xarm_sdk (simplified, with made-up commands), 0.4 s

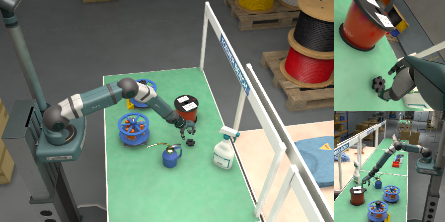R 696 229 951, 7 -12 -99, 87 50 0, 34, tips 15 13 124, 15 81 125, 6 43 74. Base. Camera 471 -1064 2420, 5 72 -70, 100 -7 0
arm.set_servo_cartesian([695.5, 229.1, 950.9, -179.9, 8.0, 119.7])
arm.set_gripper_position(303)
arm.move_thumb(14.7, 12.8, 124.2)
arm.move_index(14.7, 81.0, 125.4)
arm.move_middle(6.1, 43.1, 73.7)
base.move(0.0, 0.0, 0.0)

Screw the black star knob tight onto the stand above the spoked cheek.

arm.set_servo_cartesian([709.7, 225.7, 924.7, -180.1, 9.0, 120.2])
arm.set_gripper_position(306)
arm.move_thumb(14.8, 12.5, 124.3)
arm.move_index(14.8, 81.2, 125.4)
arm.move_middle(6.1, 43.7, 73.1)
base.move(0.2, 0.0, 0.0)
